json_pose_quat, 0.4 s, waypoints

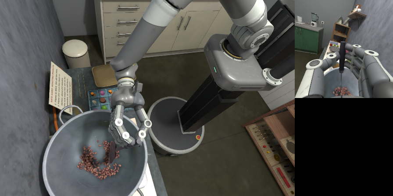R 561 380 454, -4 100 -8, 97 6 25, 9, tips 0 -22 175, 30 11 178, 0 11 178, -30 11 177. Base. Camera 615 505 950, -21 -47 -86, -98 11 18
{"arm": {"position": [0.561, 0.380, 0.454], "rotation": [0.428, -0.439, -0.589, -0.527], "gripper": 0.009, "thumb": [0.000, -0.022, 0.175], "index": [0.030, 0.011, 0.178], "middle": [0.000, 0.011, 0.178], "ring": [-0.030, 0.011, 0.177]}, "base": [0.000, 0.000, 0.000]}

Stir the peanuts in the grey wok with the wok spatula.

{"arm": {"position": [0.542, 0.382, 0.476], "rotation": [0.492, -0.401, -0.517, -0.574], "gripper": 0.000, "thumb": [0.000, 0.007, 0.161], "index": [0.030, -0.005, 0.170], "middle": [0.000, -0.008, 0.169], "ring": [-0.030, -0.003, 0.171]}}
